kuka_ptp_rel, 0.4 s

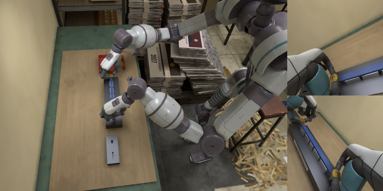R joints 51 29 -31 96 43 -76 3, 765 -140 84, 0 2 -100, 86 50 1, 10, tips 24 36 132, 26 78 134, 9 54 88. L joints 48 20 -29 100 9 -91 40, 768 152 84, 1 1 -100, -98 -22 -1, 10, tips 25 -36 133, 27 -78 134, 9 -54 88. Torso joints 532. Camera 774 794 1126, -14 -59 -80, -99 16 6

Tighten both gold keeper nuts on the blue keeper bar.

R: PTP_REL {A1 -1.87, A2 -8.63, A3 0.00, A4 2.77, A5 -31.34, A6 -17.77, A7 38.63}
R: GRIP(0.0)
R: SET_thumb({thumb_x -0.1, thumb_y 1.1, thumb_z 0.1})
R: SET_index({index_x 0.8, index_y -0.8, index_z -1.1})
R: SET_middle({middle_x 0.0, middle_y 0.1, middle_z -3.7})
L: PTP_REL {A1 3.90, A2 7.43, A3 -1.31, A4 -6.19, A5 33.29, A6 13.32, A7 -41.41}
L: GRIP(0.0)
L: SET_index({index_x -0.3, index_y 1.0, index_z -1.0})
L: SET_middle({middle_x 0.0, middle_y 0.0, middle_z -3.6})
